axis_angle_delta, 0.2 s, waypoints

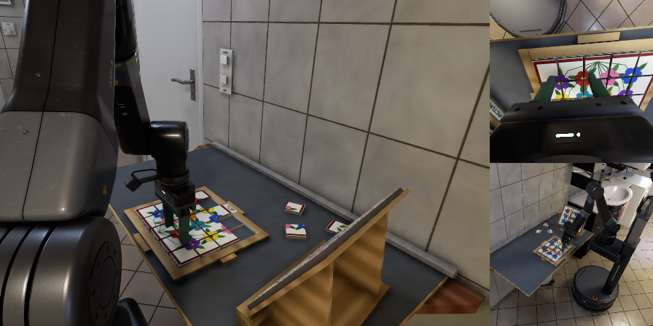R 324 294 64, 0 0 -100, -2 100 0, 66. Base. Camera 74 -270 500, 57 72 -40, 79 -61 4

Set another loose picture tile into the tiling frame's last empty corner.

position: 3.7 -0.4 1.3; rotation: -0.01 0.00 1.00 3.1
base: 0.0 0.0 0.0
